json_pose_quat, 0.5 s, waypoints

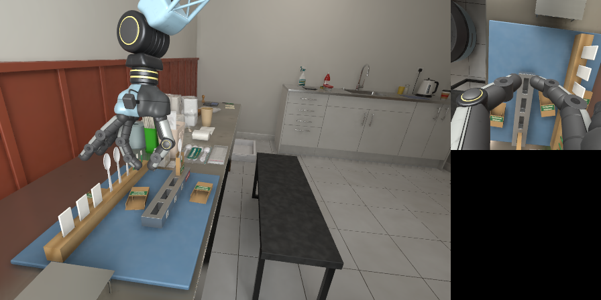R 867 22 235, -6 20 -98, 97 23 -2, 12, tips 0 -19 176, 30 124 157, 0 16 178, -30 124 157. Base. Camera 561 466 482, 23 -90 -37, -96 -27 7
{"arm": {"position": [0.867, 0.022, 0.235], "rotation": [0.087, -0.618, -0.779, -0.057], "gripper": 0.012, "thumb": [0.000, -0.019, 0.176], "index": [0.030, 0.124, 0.157], "middle": [0.000, 0.016, 0.178], "ring": [-0.030, 0.124, 0.157]}, "base": [0.000, 0.000, 0.000]}

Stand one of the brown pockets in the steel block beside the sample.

{"arm": {"position": [0.867, 0.022, 0.236], "thumb": [0.000, -0.019, 0.175], "index": [0.030, 0.125, 0.157], "middle": [0.000, 0.017, 0.178], "ring": [-0.030, 0.125, 0.157]}, "base": [0.149, -0.005, -0.062]}
